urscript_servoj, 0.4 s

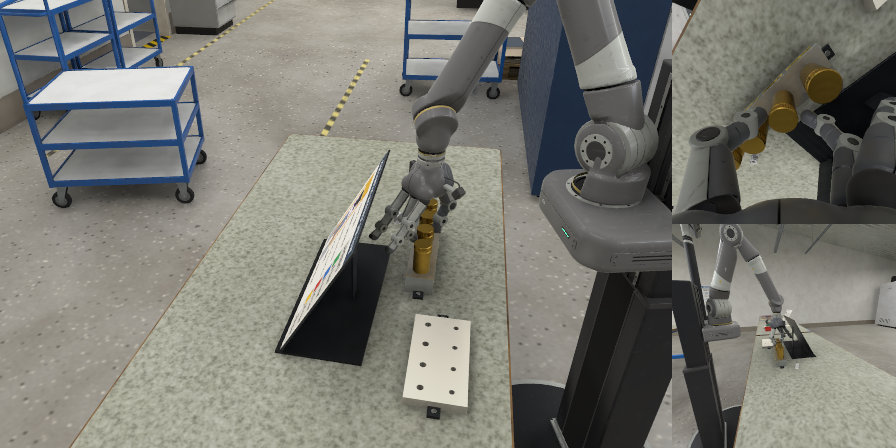R joints 58 22 46 137 -41 36 -24, 406 -97 114, 1 0 -100, 88 48 1, 45, tips 0 -35 176, 30 122 159, 0 33 178, -30 123 159. Torso joints 856. Base. Camera 652 1032 854, -3 -84 -54, -100 5 -2
servoj([1.0200, 0.3853, 0.8071, 2.3931, -0.7175, 0.6232, -0.4255])
rq_move(179)
set_thumb([0.000, -0.035, 0.176])
set_index([0.030, 0.122, 0.159])
set_middle([0.000, 0.033, 0.178])
set_ring([-0.030, 0.123, 0.159])
set_torso([0.856])
set_base([0.000, 0.000, 0.0000])

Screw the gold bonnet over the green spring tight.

servoj([1.0198, 0.3850, 0.8063, 2.3930, -0.7160, 0.6235, -0.4236])
rq_move(198)
set_thumb([0.000, -0.029, 0.176])
set_index([0.030, 0.124, 0.157])
set_middle([0.000, 0.024, 0.177])
set_ring([-0.030, 0.125, 0.157])
set_base([0.000, 0.000, -0.0004])
